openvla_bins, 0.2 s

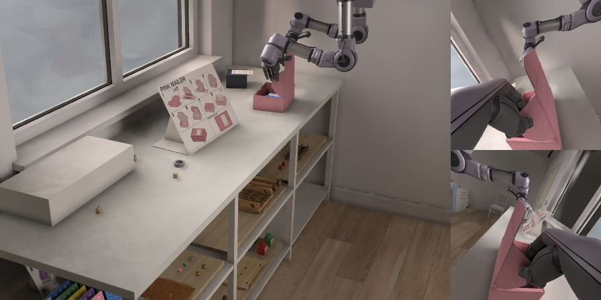R 316 -434 3049, 3 100 4, -64 5 -77, 0, tips 15 40 123, 21 54 125, 5 52 124, -11 49 122, -29 50 109. L 241 -337 2828, 23 74 63, 11 63 -77, 0, tips 14 -39 124, 21 -53 126, 5 -51 124, -11 -48 122, -29 -50 110. Base. Camera 1793, 1 -91 -41

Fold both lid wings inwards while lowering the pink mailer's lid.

123 130 124 128 101 132 0 128 128 128 128 128 128 128 128 128 128 128 128 128 128 128 126 126 134 136 143 149 0 128 128 128 128 129 127 128 129 128 128 128 128 128 129 128 128 128 128
